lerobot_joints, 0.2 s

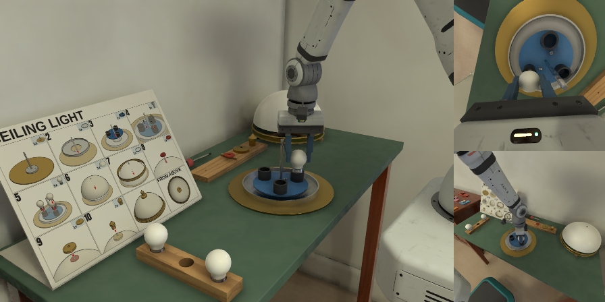R joints 17 34 118 0 28 36, 501 -133 86, 0 0 -100, 79 61 0, 41. Torso joints 516. Base. Camera -10 744 497, 61 -70 -37, -76 -65 -1
{"j1.pos": 16.7, "j2.pos": 33.8, "j3.pos": 118.2, "j4.pos": -0.5, "j5.pos": 27.9, "j6.pos": 36.4, "grip.pos": 38, "t1.pos": 516.0, "forward.pos": 0.0, "left.pos": 0.0, "turn_left.pos": 0.0}

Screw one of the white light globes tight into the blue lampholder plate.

{"j1.pos": 17.0, "j2.pos": 34.0, "j3.pos": 118.1, "j4.pos": 0.2, "j5.pos": 27.6, "j6.pos": 62.9, "grip.pos": 34, "t1.pos": 515.9, "forward.pos": 0.0, "left.pos": 0.0, "turn_left.pos": 0.0}
